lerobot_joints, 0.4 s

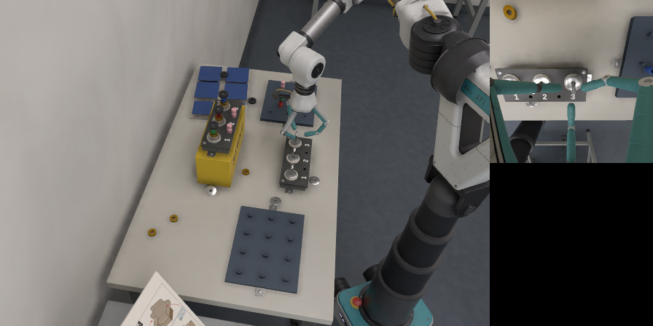R joints 75 108 -107 126 -106 62 -8, 208 -439 56, 0 0 -100, -87 -50 0, 39, tips 0 -26 167, 23 13 167, -23 13 167. Torso joints 481. Base. Camera 743 461 1063, -25 -63 -74, -94 35 2
{"j1.pos": 75.2, "j2.pos": 107.9, "j3.pos": -107.3, "j4.pos": 125.9, "j5.pos": -106.4, "j6.pos": 62.1, "j7.pos": -8.3, "grip.pos": 22, "thumb_x.pos": 0.0, "thumb_y.pos": -25.7, "thumb_z.pos": 167.0, "index_x.pos": 22.6, "index_y.pos": 12.9, "index_z.pos": 167.3, "middle_x.pos": -22.8, "middle_y.pos": 12.9, "middle_z.pos": 167.2, "t1.pos": 481.2, "forward.pos": 0.0, "left.pos": 0.0, "turn_left.pos": 0.0}

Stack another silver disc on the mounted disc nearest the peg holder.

{"j1.pos": 73.9, "j2.pos": 101.1, "j3.pos": -107.1, "j4.pos": 138.4, "j5.pos": -115.2, "j6.pos": 69.0, "j7.pos": 12.5, "grip.pos": 22, "thumb_x.pos": 0.0, "thumb_y.pos": -25.8, "thumb_z.pos": 167.1, "index_x.pos": 22.6, "index_y.pos": 13.0, "index_z.pos": 167.2, "middle_x.pos": -22.3, "middle_y.pos": 12.4, "middle_z.pos": 167.1, "t1.pos": 480.8, "forward.pos": -0.1, "left.pos": 0.0, "turn_left.pos": 0.0}
